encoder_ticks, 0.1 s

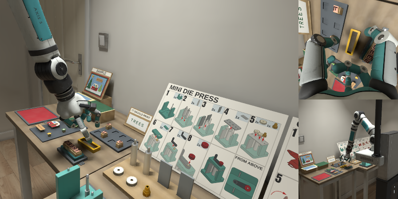R joints 11 44 118 -33 -8 -120, 597 -84 83, 42 -1 -91, -72 60 -34, 80, tips 0 -49 146, 70 -23 146, -13 -17 93, -43 59 147, -46 -15 146. Torso joints 788. Base. Camera 249 -661 425, 74 60 -30, 65 -75 11
2171,2546,3388,1672,1962,684,80,0,-49,146,70,-23,146,-13,-17,93,-43,59,147,-46,-15,146,788,0,0,2048

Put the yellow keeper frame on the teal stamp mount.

2189,2558,3402,1709,1875,593,80,0,-49,146,70,-22,147,-13,-17,93,-43,60,146,-46,-15,146,788,0,0,2048
